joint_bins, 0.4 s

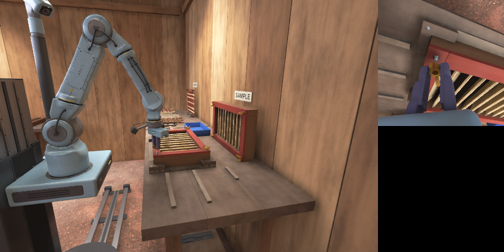R joints 0 20 0 133 -8 32 -41, 418 -1 116, 0 0 -100, -54 84 0, 16. Torso joints 498. Base. Camera 403 -790 391, 21 95 -23, 98 -21 0

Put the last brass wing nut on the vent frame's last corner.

128 132 128 129 129 123 130 0 128 128 128 128
